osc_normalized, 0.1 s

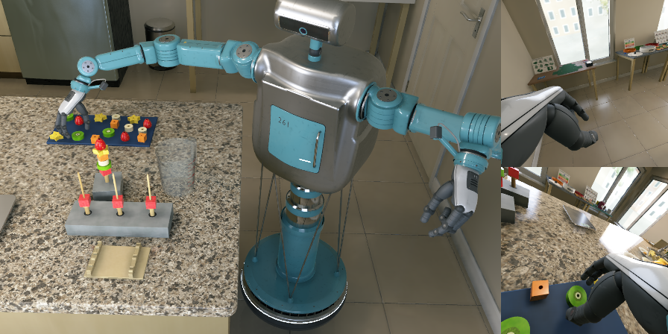R 475 -668 39, 3 16 -99, 99 -17 0, 58, tips 15 10 125, 21 83 126, 4 82 125. L 456 509 291, 34 -37 -87, -73 -68 0, 14, tips 15 -27 124, 15 -67 125, 7 -44 74. Base. Camera 1266 604 991, -65 -44 -62, -59 81 4

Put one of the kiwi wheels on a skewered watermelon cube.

[0.000, 0.002, -0.022, 0.000, 0.000, 0.000, -0.04, 0.000, 0.000, 0.000, 0.000, -0.009, 0.000, 0.000, -0.007, 0.000, 0.000, 0.000, 0.000, 0.000, 0.000, 0.000, 0.70, 0.000, 0.000, 0.000, 0.000, 0.000, 0.000, 0.000, 0.000, 0.000, 0.000, 0.000, 0.000]
